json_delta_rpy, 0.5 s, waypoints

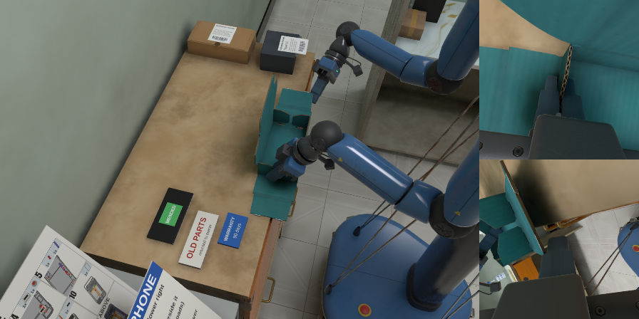R 425 -218 12, 28 75 -60, -21 -56 -80, 0. L 478 99 20, 51 1 -86, 3 -100 0, 7. Base. Camera 379 818 1040, 16 -58 -80, -96 -27 1

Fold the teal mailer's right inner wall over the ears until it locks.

{"right": {"position": {"x": 59.6, "y": 7.1, "z": 42.0}, "rotation": {"roll": 2.3, "pitch": -0.8, "yaw": 4.4}}, "left": {"position": {"x": -0.1, "y": 1.7, "z": -13.0}, "rotation": {"roll": 0.2, "pitch": 0.7, "yaw": -0.1}, "grip": 0.00}, "base": {"forward": -0.1, "left": 0.0, "turn_left": 0.0}}
